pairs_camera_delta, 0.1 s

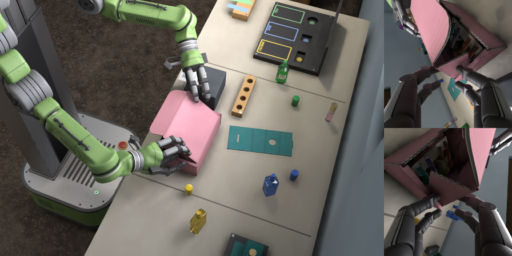R -33 78 1379, 77 -7 64, 38 -75 -54, 30, tips 18 -22 146, 18 24 147, -18 22 146, -18 -21 146. L 28 -95 1474, 24 97 -3, -8 5 100, 30, tips 19 22 146, 18 -23 147, -18 -23 147, -18 23 147. Base. Camera 2094, 0 -55 -83

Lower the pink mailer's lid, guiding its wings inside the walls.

R: position x=+1 y=+2 z=+3 rotation rx=-0.6 ry=+1.1 rz=-0.4 grip=-3 thumb thumb_x=+0 thumb_y=+0 thumb_z=+0 index index_x=+0 index_y=-3 index_z=-1 middle middle_x=+0 middle_y=+0 middle_z=+0 ring ring_x=+0 ring_y=+0 ring_z=+0 | L: position x=+0 y=+0 z=+1 rotation rx=-0.4 ry=+0.7 rz=-0.7 grip=-1 thumb thumb_x=+0 thumb_y=+0 thumb_z=+0 index index_x=+0 index_y=+1 index_z=-1 middle middle_x=+0 middle_y=-1 middle_z=+0 ring ring_x=+0 ring_y=+0 ring_z=+0 | base forward=+0 left=+0 turn_left=+0.0
